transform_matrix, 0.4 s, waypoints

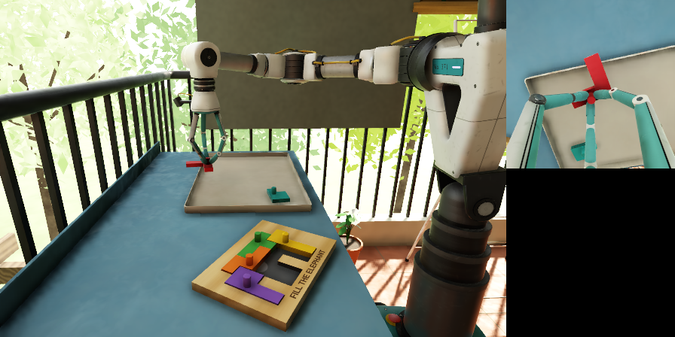R 650 -195 102, 1 -1 -100, -61 -79 0, 9, tips 0 -10 199, 10 6 199, -9 5 199. Base. Camera 465 691 386, 5 -94 -33, -100 -5 0
matrix: 0.792 -0.611 0.008 0.650 -0.611 -0.792 -0.009 -0.195 0.011 0.002 -1.000 0.102; gripper: 0.009; thumb: 0.000 -0.010 0.199; index: 0.010 0.006 0.199; middle: -0.009 0.005 0.199
base: 0.000 0.000 0.000

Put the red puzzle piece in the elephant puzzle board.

matrix: 0.952 -0.306 0.003 0.555 -0.306 -0.952 -0.009 -0.055 0.006 0.007 -1.000 0.103; gripper: 0.000; thumb: 0.000 0.000 0.195; index: -0.004 -0.002 0.193; middle: 0.004 -0.003 0.194
